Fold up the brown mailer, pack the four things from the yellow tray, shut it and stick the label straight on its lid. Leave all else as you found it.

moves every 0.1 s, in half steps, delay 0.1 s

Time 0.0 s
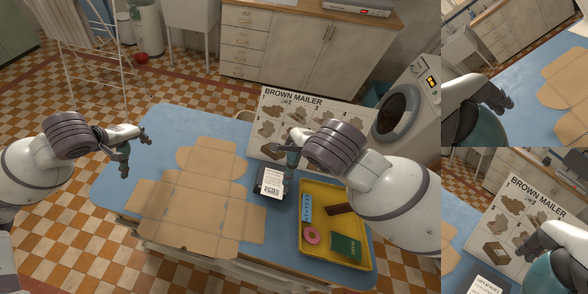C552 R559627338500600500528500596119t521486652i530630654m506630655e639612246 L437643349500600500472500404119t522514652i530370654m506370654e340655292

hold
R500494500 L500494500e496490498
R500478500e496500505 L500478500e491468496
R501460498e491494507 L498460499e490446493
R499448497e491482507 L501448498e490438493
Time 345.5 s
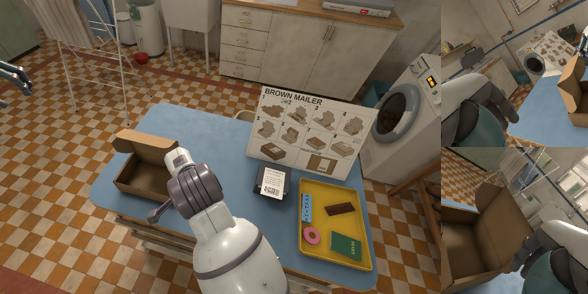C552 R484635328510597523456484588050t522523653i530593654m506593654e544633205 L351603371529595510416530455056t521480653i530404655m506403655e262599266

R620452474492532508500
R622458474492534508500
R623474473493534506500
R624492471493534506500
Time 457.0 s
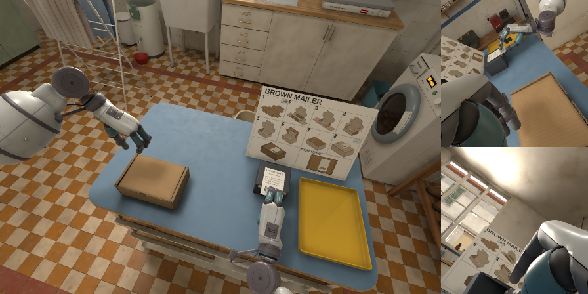C552 R552662327526542587512409540001t522543653i524573655m509554593e592636173 L431642358500600500401500517030t522467653i530417654m506417655e344613279

Rt499504500i500496500
Rt500504500i501496500
Rt500504500i500495500
Rt500504500i500501500
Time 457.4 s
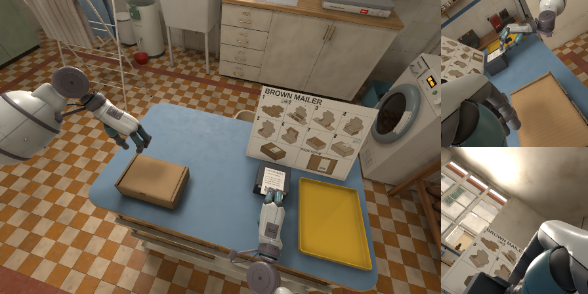C552 R552662327526542587512409540000t521547653i525569655m509554593e592636173 L431642358500600500401500517030t522467653i530417654m506417655e344613279

Rt500502499i500497499
Rt501507497i502492497m500500497
Rt501511496i502485495m500499496
Rt502513496i503485495m500500496
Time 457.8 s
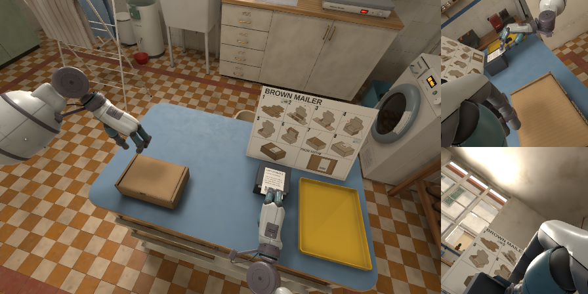C552 R552662327526542587512409540000t521548653i524569655m509554593e592636173 L431642358500600500401500517030t522467653i530417654m506417655e344613279

Rm500500496
Rm500500496
Rt501511496i502486494m500500496
Rm500500496
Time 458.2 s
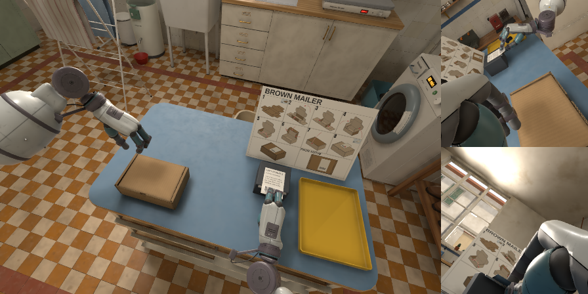C552 R552661327527542587512409540000t522550653i526567655m509554586e592636172 L431642358500600500401500517030t522467653i530417654m506417655e344613279

Rm500500496
R496500489m500500496
R489496471 L499500502
R483488449m500501498
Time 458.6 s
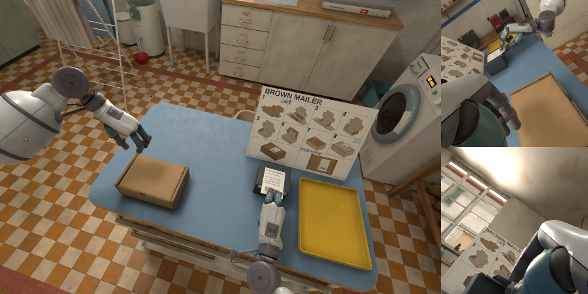C552 R552661327527542587512409540000t522550652i526567655m509554581e592636172 L431643359500600500401500517030t522467653i530417654m506417655e344613279

R482480436e521480461
R482472436e522476464
R482466440e521476466
R484460447e519476467
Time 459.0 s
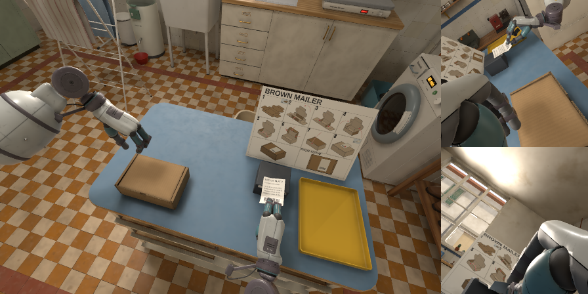C552 R549659316526542587512409540000t521551652i526566654m509555579e596633165 L431642359500600500401500517030t522467653i530417654m506417655e344613279

R485452454e519474471
R489442460e518470477
R490438467e519472482
R494434478e518470488
